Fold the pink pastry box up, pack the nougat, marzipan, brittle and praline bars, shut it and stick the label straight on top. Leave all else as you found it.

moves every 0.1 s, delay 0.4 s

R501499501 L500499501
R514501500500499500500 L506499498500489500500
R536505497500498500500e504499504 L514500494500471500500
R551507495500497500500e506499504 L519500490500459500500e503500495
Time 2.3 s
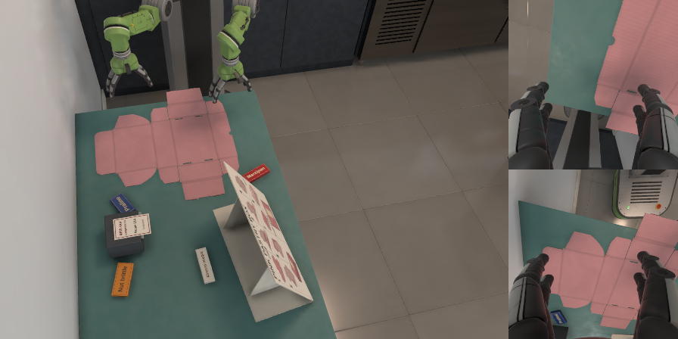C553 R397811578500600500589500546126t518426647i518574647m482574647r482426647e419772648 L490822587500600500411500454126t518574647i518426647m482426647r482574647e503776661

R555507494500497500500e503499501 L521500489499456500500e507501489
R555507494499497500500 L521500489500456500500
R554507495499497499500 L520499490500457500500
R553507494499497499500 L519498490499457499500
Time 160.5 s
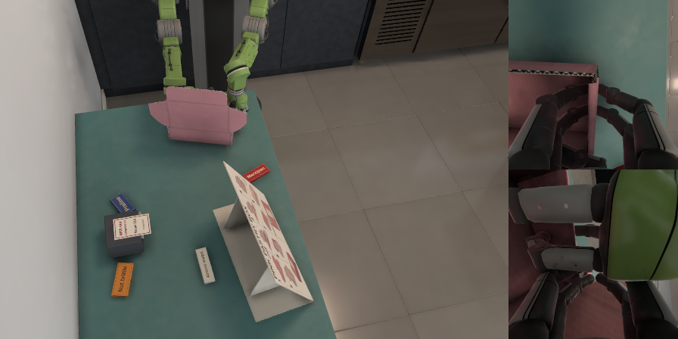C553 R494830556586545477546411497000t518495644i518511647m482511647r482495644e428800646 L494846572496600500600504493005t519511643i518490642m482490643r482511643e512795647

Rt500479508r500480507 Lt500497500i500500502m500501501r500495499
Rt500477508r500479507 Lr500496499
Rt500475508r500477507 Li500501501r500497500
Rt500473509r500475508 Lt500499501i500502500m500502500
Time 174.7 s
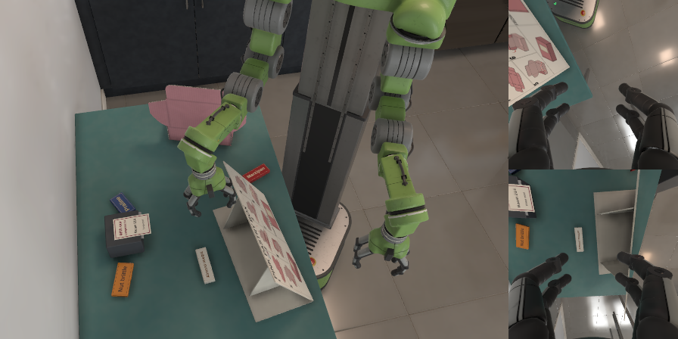C553 R482774427510599501595490530072t519456647i518544647m482543647r482456646e502735496 L589774385499600500598501480075t519545647i518454647m482454647r482546647e601735458

hold
hold
hold
hold
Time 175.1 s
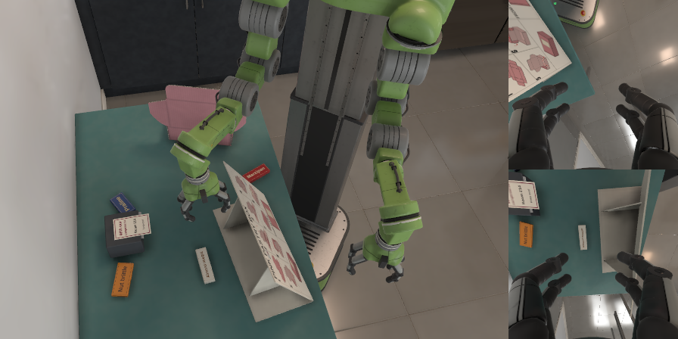C553 R479774424510599501595490529072t519456647i518544647m482543647r482456646e500735493 L586774382499600500598501479075t519545647i518454647m482454647r482546647e598735455

hold
hold
hold
R500502501
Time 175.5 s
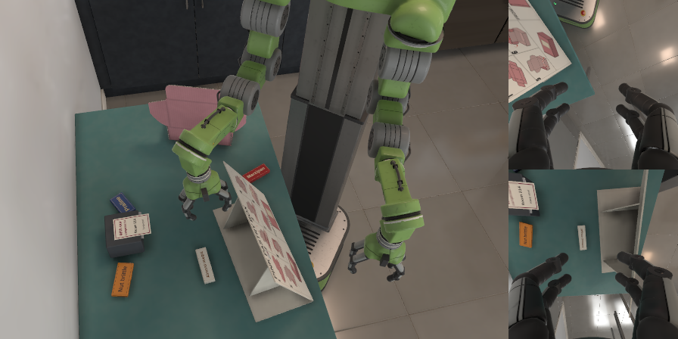C553 R479774425510599500595490529072t519456647i518544647m482543647r482456646e500735493 L587774382499600500598501479075t519545647i518454647m482454647r482546647e598735454

R498521493502499501500e498507492
R496541485503499502500
R495550483503499503500
R495552486502499503500e499521486 Le500499499
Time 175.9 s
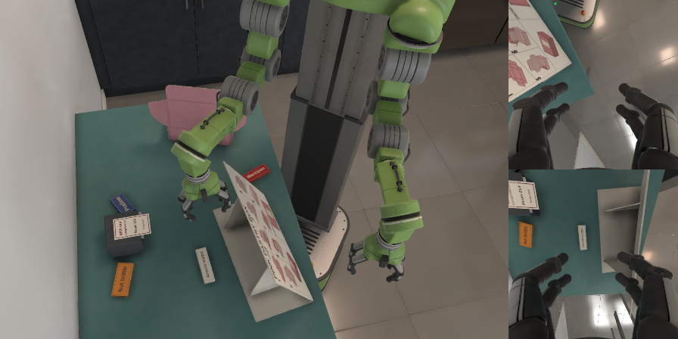C553 R479774424510599500595490529072t519456647i518544647m482543647r482456646e500735493 L586774382499600500598501479075t519545647i518454647m482454647r482546647e598735455

R497553492501499502500
R499554497
R500553501
R500554502
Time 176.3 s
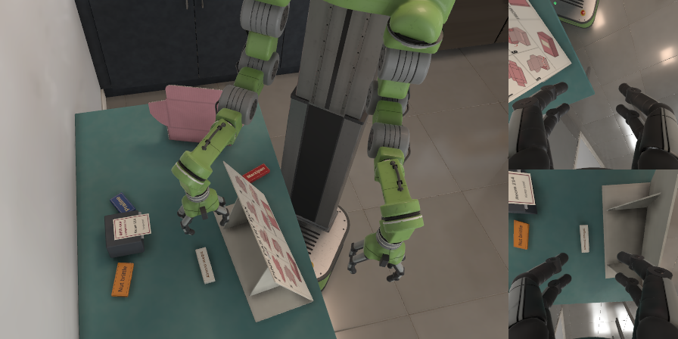C553 R478789419508600505595491530072t519456647i518544647m482543647r482456646e499741487 L586774382499600500598501479075t519545647i518454647m482454647r482546647e598735454

R500554501
R500551501499500501500
R500531501
R500511502
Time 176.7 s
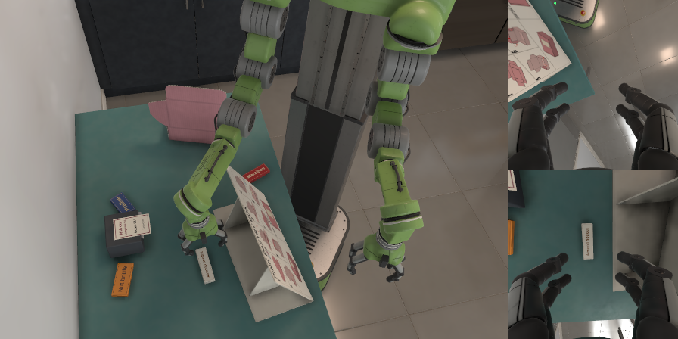C553 R477812417507599507595491530072t519456647i518544647m482543647r482456646e498749485 L586774382499600500598501479075t519545647i518454647m482454647r482546647e598735455

hold
hold
hold
hold
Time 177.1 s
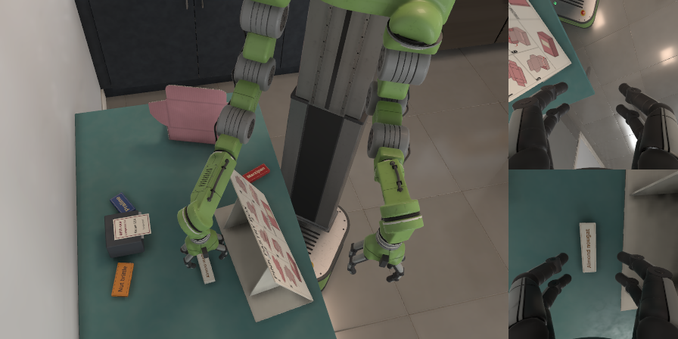C553 R477832417507600507595491530072t519456647i518544647m482543647r482456646e498754484 L586774382499600500598501479075t519545647i518454647m482454647r482546647e598735455

R500499500
hold
hold
hold
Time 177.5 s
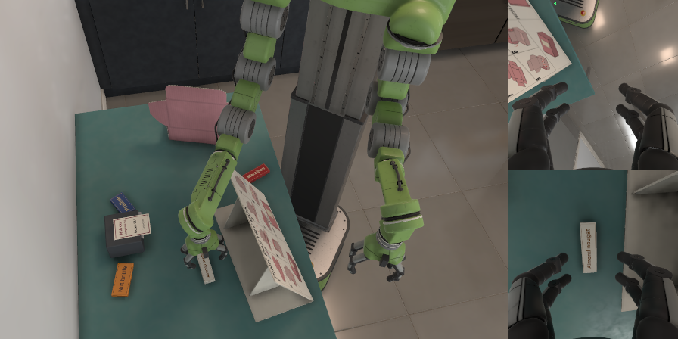C553 R477832417506600506595492530072t519456647i518544647m482543647r482456646e498755485 L587774382499600500598501479075t519545647i518454647m482454647r482546647e598735455

R499513501t500503500i500497500m500497500r500503500
R499527500t500505500i500495500m500495500r500505500
R499531500r500505500
R499528500t500505500i500495500m500495500r500505500
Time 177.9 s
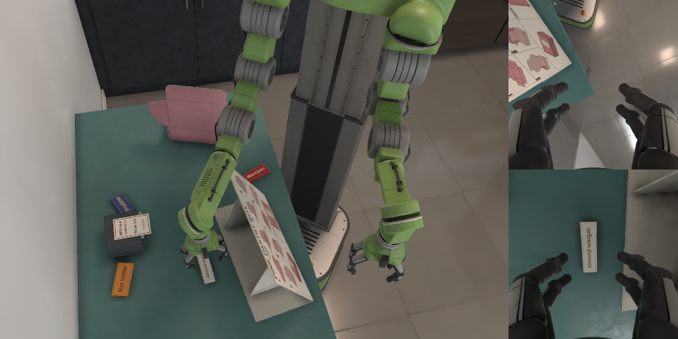C553 R477832416506600507595492531072t519456647i518544647m482543647r482456646e498755484 L586774382499600500598501479075t519545647i518454647m482454647r482546647e598735455

R499526501t500505500i500495500m500495500r500505500
R500523501t500505500i500495500m500495500r500505500e496491487
R501513502t500505500i500495500m500495500r500505500
R501503502t500505500i500495500m500495500r500505500
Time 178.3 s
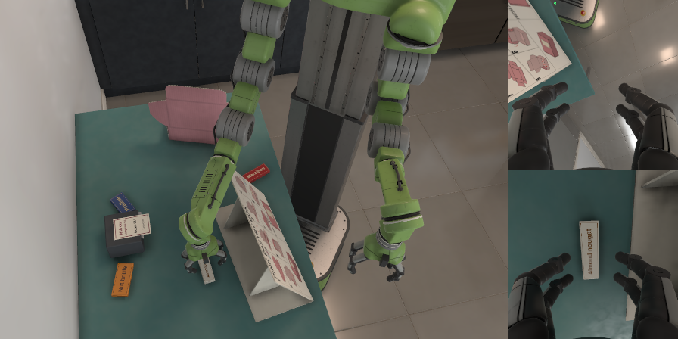C553 R476841416506600507595492531064t519460647i518540647m482540647r482460646e497755481 L586774382499600500598501479075t519545647i518454647m482454647r482546647e598735455

Rt500505500i500495500m500494500r500504501
Rt500505500i500494500m500494500r500504501
Rt500505500i500494500m500494500r500505501
Rt500505500i500494500m500494500r500505500
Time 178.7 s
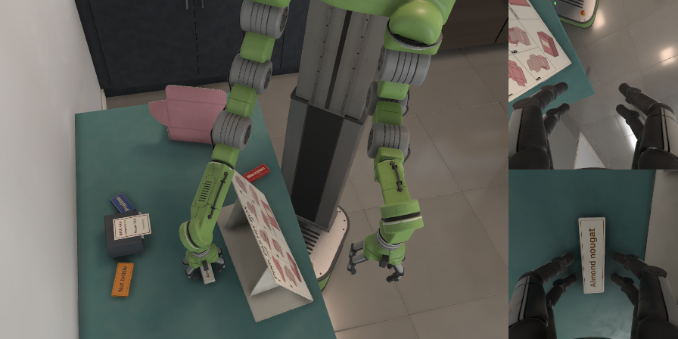C553 R476850416506600507595492530053t519466647i518535647m482534647r482465646e495753477 L586774382499600500598501479075t519545647i518454647m482454647r482546647e598735455

Rt500505500i500494500m500494500r500505500
Rt500505500i500494500m500494500r500505500
Rt500505500i500494500m500494500r500505500
Rt500500499i500499499m500499499r500505500
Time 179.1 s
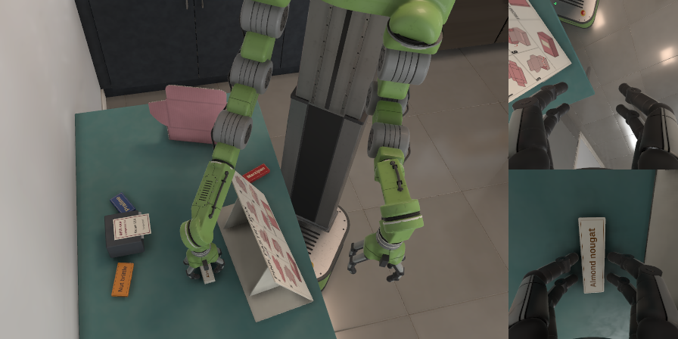C553 R476850416506600506595493530041t519472647i518529647m482528647r482467647e496753477 L586774382499600500598501479075t519545647i518454647m482454647r482546647e598735455

Rt500500499r500505500
R500498503i500500499r500504500
R500479503t500503500i500495499m500495499r500502500
R500458502t500507499i500489498m500489498r500506499e505505516
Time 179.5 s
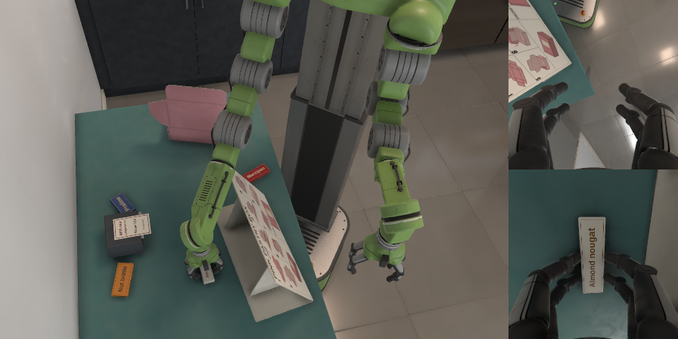C553 R476850416506600506595493531032t519476647i518524647m482523647r482472646e496753477 L586774382499600500598501479075t519545647i518454647m482454647r482546647e598735455

R501447502t500508498i500488497m500487497r500509497e504503515
R501450503e502496508 Le500501499
R500468502
hold
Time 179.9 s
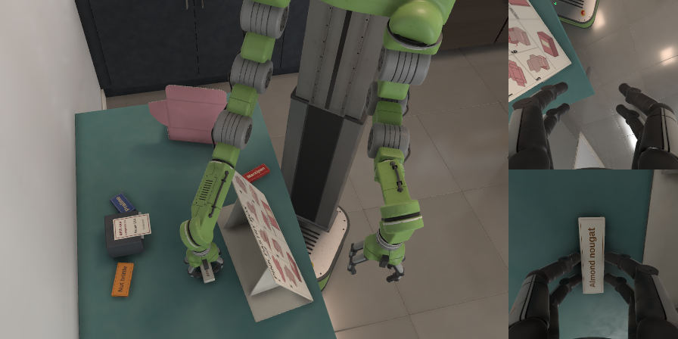C553 R476847416506600506595492530033t519475646i518524647m482523647r482475647e496754479 L586774382499600500598501479075t519545647i518454647m482454647r482546647e598735455

hold
hold
R500498501
hold
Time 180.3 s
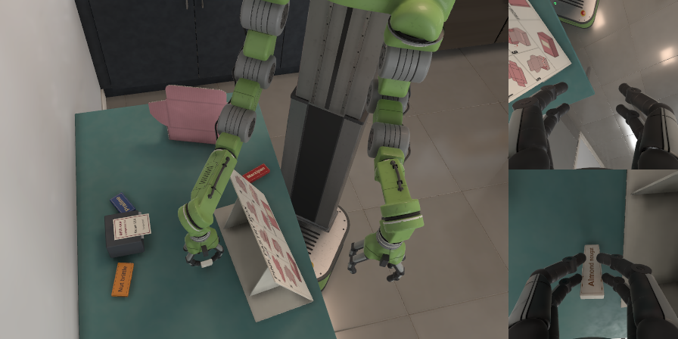C553 R476828416506600505595493531014t519483645i518512644m482521647r482474646e498754485 L587773382499600500598501479075t519545647i518454647m482454647r482546647e598735455

R500499502
hold
hold
hold
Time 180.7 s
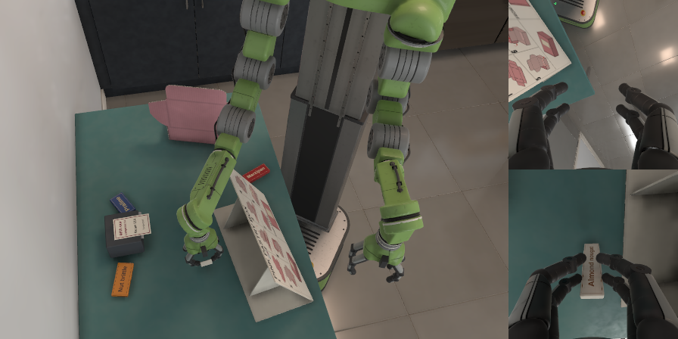C553 R476828416506600507595492530013t519483645i518512644m482521647r482474646e498754484 L586774382499600500598501479075t519545647i518454647m482454647r482546647e598735455

hold
hold
hold
hold
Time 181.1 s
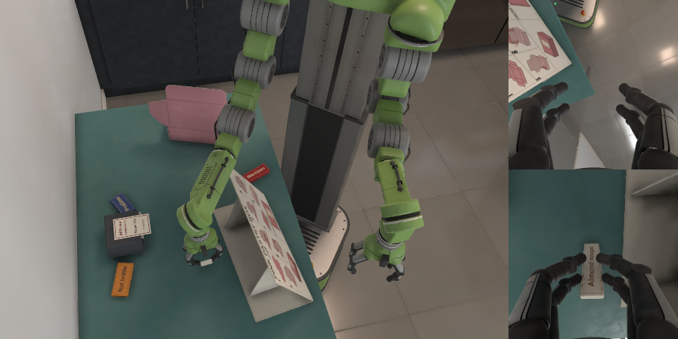C553 R476828416506600506595492530013t519483645i518512644m482521647r482474646e498754484 L586774382499600500598501479075t519545647i518454647m482454647r482546647e598735455

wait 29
R491499511499500501500
R481499520498500502500
R477499524497500502500
R477498524497500502500
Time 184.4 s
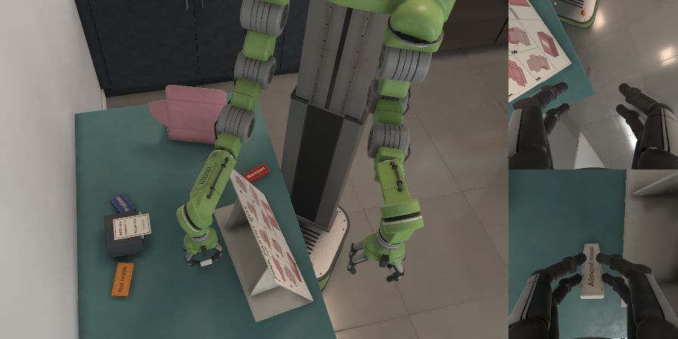C553 R476828416506600506595492531013t519483645i518512644m482521647r482474646e498754484 L586774382499600500598501479075t519545647i518454647m482454647r482546647e598735455

R477499524498500502500
R478500521498500502500
R484503511498500502500
R491506500499500502500
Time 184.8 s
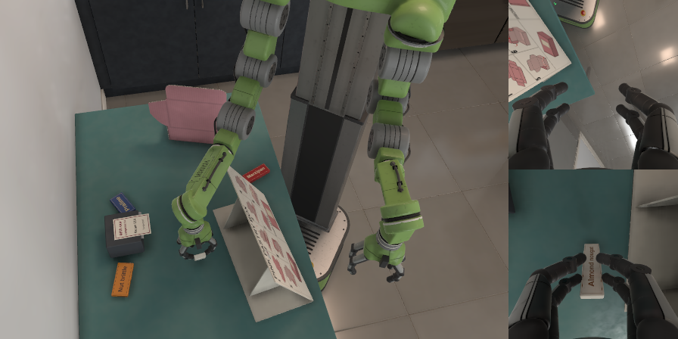C553 R470828423504600504595495531013t519483645i518512644m482521647r482474646e497758491 L587774382499600500598501479075t519545647i518454647m482454647r482546647e598735455

R498508490
R504510484
R507512483
R508514485
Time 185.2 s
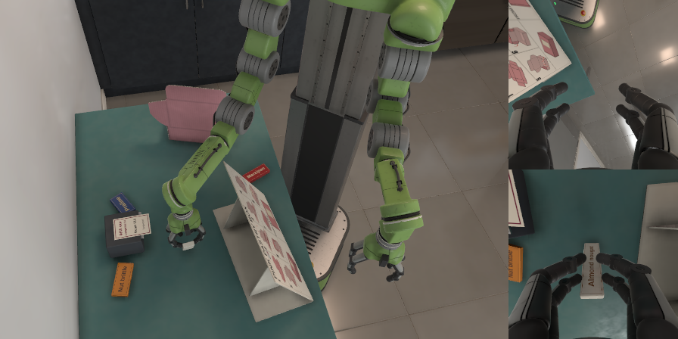C553 R461829431501600500595499531013t519483645i518512644m482521647r482474646e497761499 L586774382499600500598501479075t519545647i518454647m482454647r482546647e598735455

R507515486
R505516487
R505517489
R504517491
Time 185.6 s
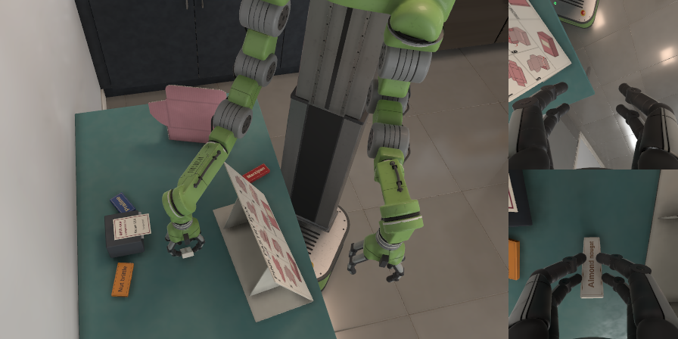C553 R461833425500600501595500531013t519483645i518512644m482521647r482474646e495759493 L586774382499600500598501479075t519545647i518454647m482454647r482546647e598735455

R503518492
R503517494
R502510497
R501503500t500503500i500497500m500492498r500507499
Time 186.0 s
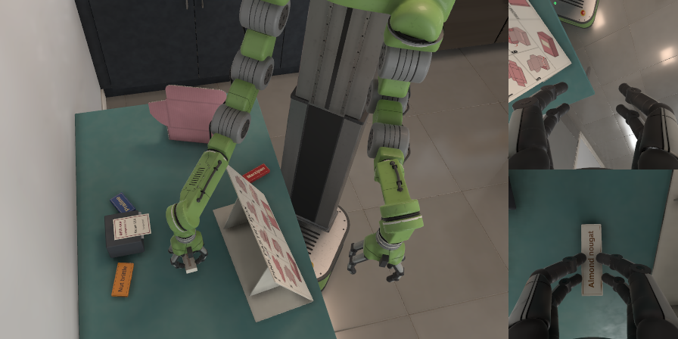C553 R463841418500600501595500531013t519483645i518512644m482520647r482474646e494757486 L586774382499600500598501479075t519545647i518454647m482454647r482546647e598735455

hold
Rt500503500i500497500r500504500
Rt500503500i500497500m500497500r500504500
Rt500503500i500497500
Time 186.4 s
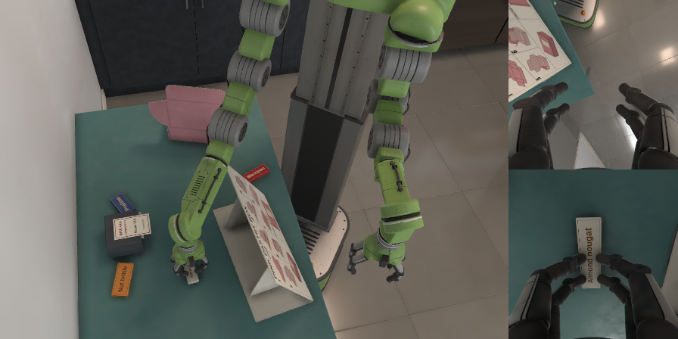C553 R464848415500600501595500531012t519483644i518512643m482512644r482482644e492753480 L586774382499600500598501479075t519545647i518454647m482454647r482546647e598735455

Rt500503500m500497500r500503500
Rt500503499i500497499m500497499r500503499
Rt500503499i500497499m500497499
Rt500503500r500502500
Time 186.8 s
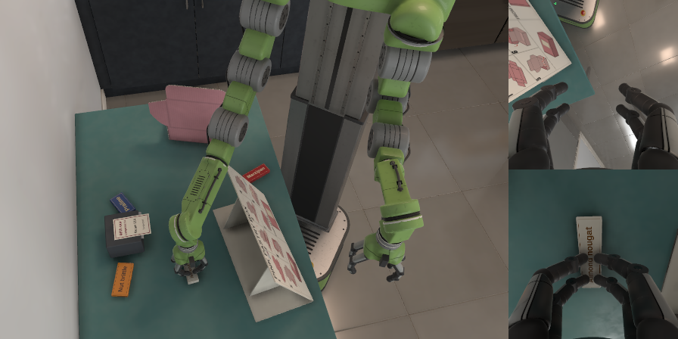C553 R464848415500600500595500531006t519486644i518509644m482508643r482487644e492753480 L586774382499600500598501479075t519545647i518454647m482454647r482546647e598735455

Ri500498500m500498500r500502500
Rm500498500
Rt500502500i500497500m500497500r500503500
Ri500497499r500503499
Rt500503500i500497499m500496499r500504499
Ri500496499
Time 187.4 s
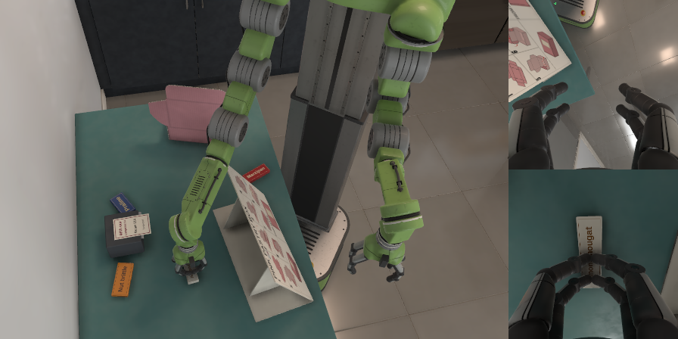C553 R464848415500600500595500531000t519490644i518505643m482504643r482490644e492753480 L586774382499600500598501479075t519545647i518454647m482454647r482546647e598735455

hold
R501500502t500504499m500496499r500505499
hold
Ri500495498m500495498
Rt500504499r500505498
R500500504t500503499i500496498m500496498r500504498
R497498509t500494501i500506501m500506501r500495500
R494497512t500481502i500522503m500522503r500482502
Rt500476501i500530502m500530502r500475502
R498499504t500480500m500526501
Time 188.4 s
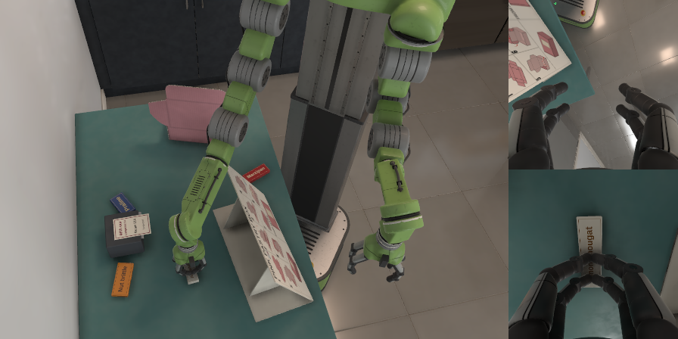C553 R464848415500600500595500531000t519492645i518504644m482504644r482491645e492753480 L586774382499600500598501479075t519545647i518454647m482454647r482546647e598735455

Rt500489500
R500499501
hold
hold
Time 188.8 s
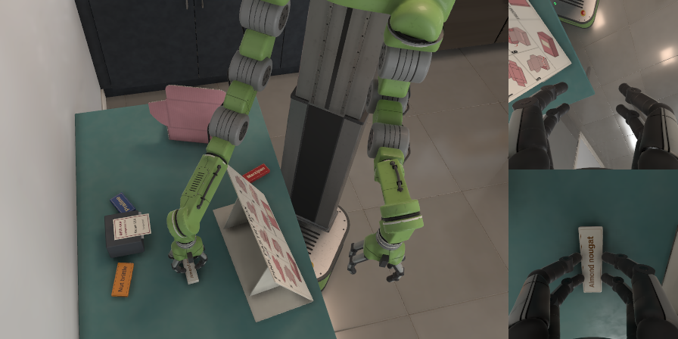C553 R463847418500600500595500531037t519472647i518525647m482525647r482473647e493756484 L586774382499600500598501479075t519545647i518454647m482454647r482546647e598735455

Rr500499500
hold
hold
R500501501
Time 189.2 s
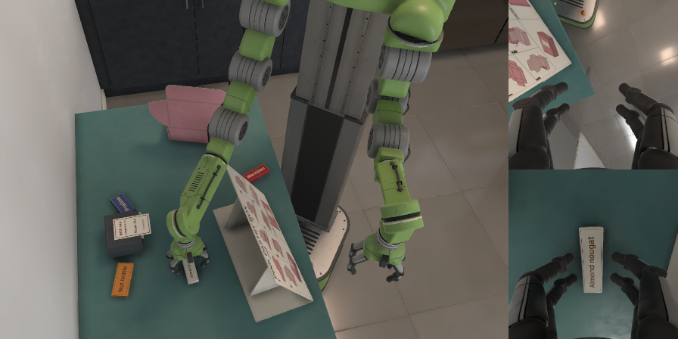C553 R463847418500600500595500531054t519465647i518535646m482535646r482465647e493756484 L586774382499600500598501479075t519545647i518454647m482454647r482546647e598735455

R500508501
R501512501
R501508502
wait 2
Rt500504500i500496500m500496500r500504500
Rt500505500i500495500m500495500r500505500
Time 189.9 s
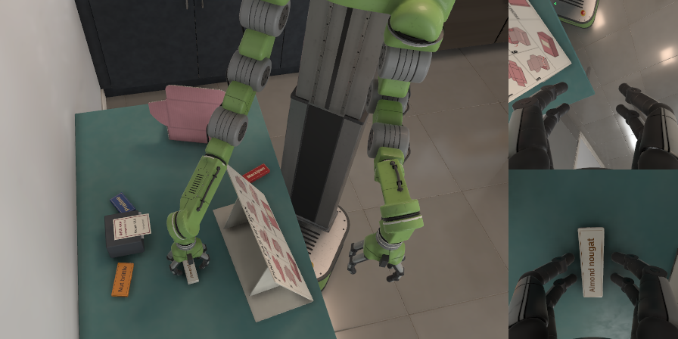C553 R463851418500600500595500531054t519465647i518535646m482535646r482465647e492755482 L586774382499600500598501479075t519545647i518454647m482454647r482546647e598735455

Rt500506500
Rt500506500i500495500m500495500r500505500
Rt500506500i500495500m500495500r500505500
Rt500506500r500505500
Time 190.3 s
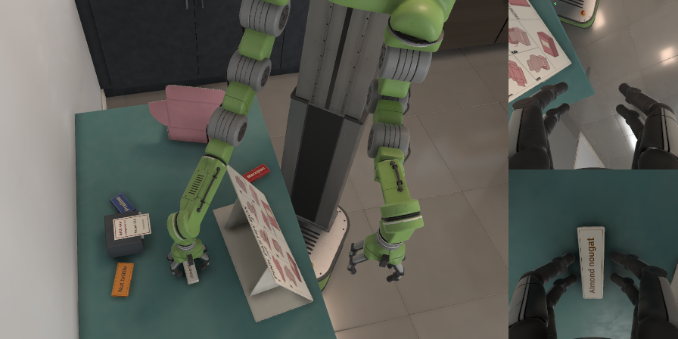C553 R463851418500600500595500531051t519467647i518534646m482534646r482466647e492755482 L587774382499600500598501479075t519545647i518454647m482454647r482546647e598735455

Rt500506500i500495500m500495500r500505500
Rt500506500i500495500m500495500r500505500
Rt500506499r500505500
Rt500501499i500501500m500495500r500505500
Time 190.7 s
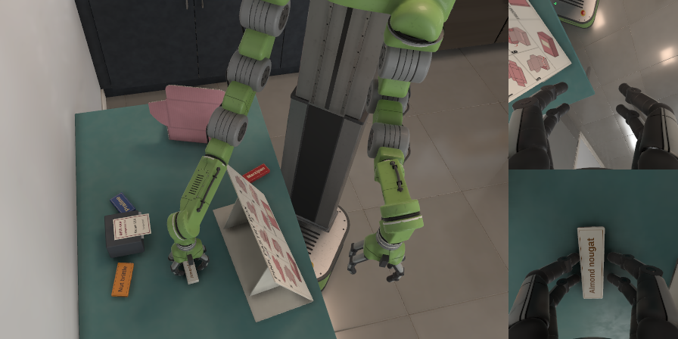C553 R463851418500600500595500531038t519474647i518528646m482529646r482471647e492755482 L586774382499600500598501479075t519545647i518454647m482454647r482546647e598735455

Ri500501500m500501500r500501500
Rt500505499i500494499m500495499r500505499
Rt500510497i500488497m500490497r500509497
Ri500487497m500489497r500510497
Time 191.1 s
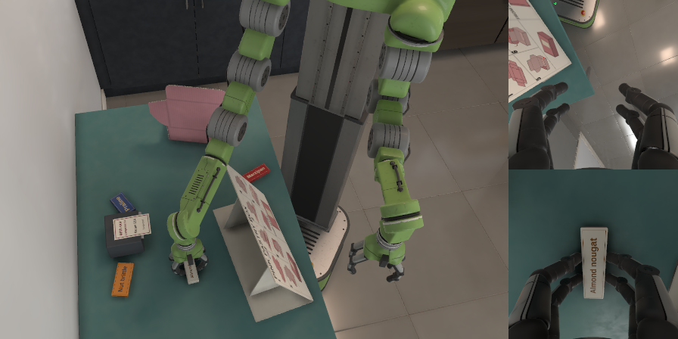C553 R463851418500600500595500531032t519478647i518526647m482525647r482476647e492755482 L586774382499600500598501479075t519545647i518454647m482454647r482546647e598735455

Ri500488497
hold
hold
Ri500489497
hold
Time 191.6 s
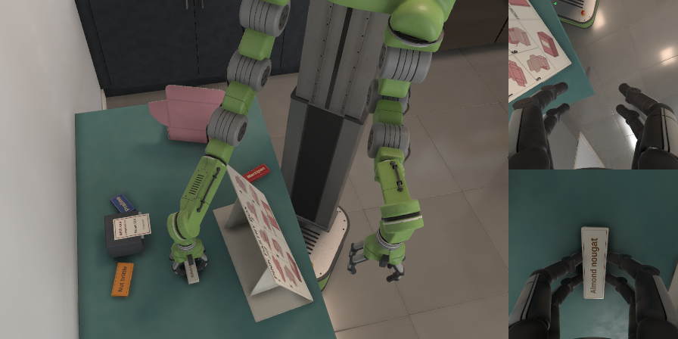C553 R463851418500600500595500531030t519479646i518525646m482524646r482477646e492755482 L587774382499600500598501479075t519545647i518454647m482454647r482546647e598735455

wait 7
R500496502
R500483502
R500469501
R500464502
R501464502
R501464501
R500469500
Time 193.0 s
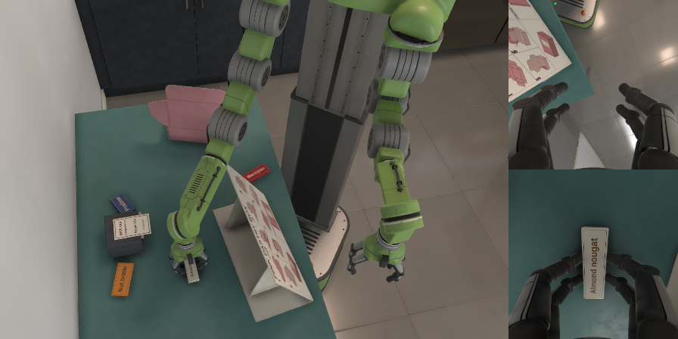C553 R463848418500600500595500531030t519479646i518525646m482524646r482477646e493756484 L586774382499600500598501479075t519545647i518454647m482454647r482546647e598735455

R500482500
R500494501
Rt500507498
hold
